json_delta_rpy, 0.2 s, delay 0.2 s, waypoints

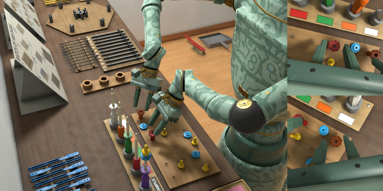R 517 -131 831, 38 32 -87, 65 -76 0, 39. L 517 -7 832, 50 0 -87, 1 -100 0, 39. Base. Camera 864 734 1706, -29 -69 -66, -92 38 0

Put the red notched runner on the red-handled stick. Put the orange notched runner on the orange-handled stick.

{"right": {"position": {"x": 2.1, "y": 0.8, "z": -12.3}, "rotation": {"roll": 0.0, "pitch": 0.0, "yaw": -0.2}}, "left": {"position": {"x": -0.3, "y": -0.1, "z": -15.0}}, "base": {"forward": -0.1, "left": 0.6, "turn_left": 0.0}}
